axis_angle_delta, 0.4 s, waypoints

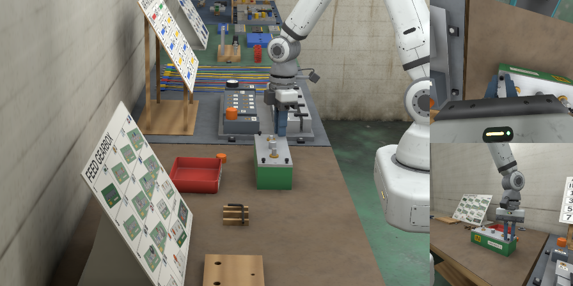R 414 -176 81, 0 0 -100, -38 92 0, 16. Base. Camera 408 1660 672, 9 -94 -33, -99 -10 1

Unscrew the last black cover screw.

position: 0.0 0.0 0.0; rotation: 0.00 0.00 -1.00 18.0; gripper: 0.0
base: 0.0 0.0 0.0
